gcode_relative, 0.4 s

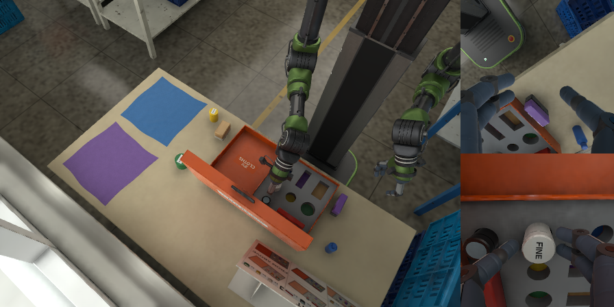R 485 -34 858, -2 1 -100, -100 -9 2, 45, tips 0 -31 145, 12 30 147, -12 31 147. L 291 272 951, 0 0 -100, 65 76 0, 55, tips 0 37 146, 12 -35 146, -12 -35 147. Base. Camera 949 88 1964, -37 -27 -89, -60 80 1

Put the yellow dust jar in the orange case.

T1 G91 G1 X-4.4 Y-12.6 Z42.9 A-0.3 B0.4 C-2.3 S48.0
T1 M100 (thumb) 0.0 -2.0 0.0
T1 M100 (index) 0.0 2.2 -0.1
T1 M100 (middle) 0.0 1.1 -0.1
T2 G91 G1 X0.0 Y0.0 Z0.0 A0.0 B0.0 C0.0 S55.4
